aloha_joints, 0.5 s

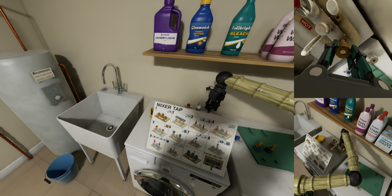R joints 112 75 71 101 -84 -92 -158, 678 -547 991, 0 0 -100, 5 -100 0, 38. Torso joints 608. Base. Camera 138 -11 1476, 83 -9 -56, -11 -99 0
[1.953, 1.315, 1.246, 1.766, -1.470, -1.597, -2.751, 0.34, 0.608, 0.000, 0.000, 0.000]

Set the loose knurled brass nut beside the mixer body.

[1.973, 1.325, 1.256, 1.792, -1.464, -1.631, -1.951, 0.27, 0.610, 0.000, 0.000, 0.000]
